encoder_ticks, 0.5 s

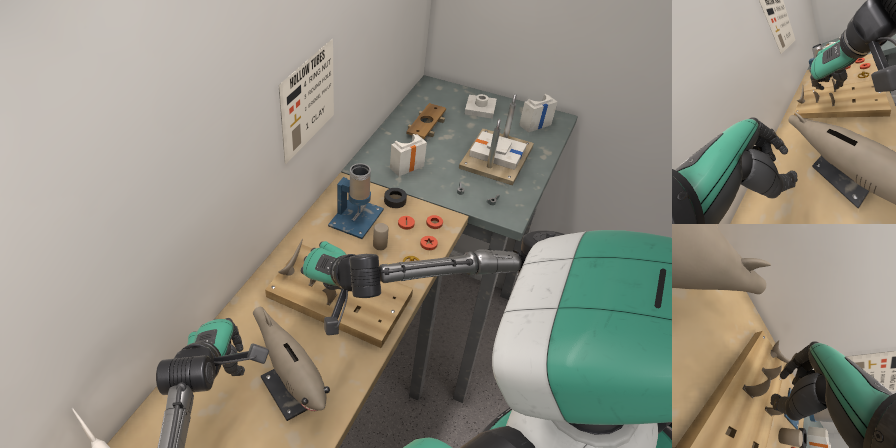R joints 71 20 -76 92 18 -80 35, 593 -17 102, 32 -41 -86, 88 46 11, 14, tips 15 27 125, 15 67 126, 6 43 74, -10 40 66, -22 39 60. L joints 66 76 -66 111 90 -40 8, 508 227 135, 4 -29 -96, -89 43 -16, 16, tips 15 -25 124, 16 -69 126, 6 -43 74, -10 -40 66, -22 -39 59. Torso joints 274. Base. Camera -103 437 1056, 59 -41 -69, -57 -82 -1
2858,2273,1181,3100,2251,1139,2442,14,15,27,125,15,67,126,6,43,74,-10,40,66,-22,39,60,2798,2915,1295,3315,3070,1590,2138,16,15,-25,124,16,-69,126,6,-43,74,-10,-40,66,-22,-39,59,274,0,0,2048

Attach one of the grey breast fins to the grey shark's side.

2843,2268,1154,3075,2242,1163,2459,0,15,36,125,15,57,126,5,43,74,-11,40,66,-21,39,60,2798,2915,1295,3315,3070,1590,2137,16,15,-26,124,15,-69,126,7,-43,74,-10,-40,65,-22,-39,59,275,0,0,2048
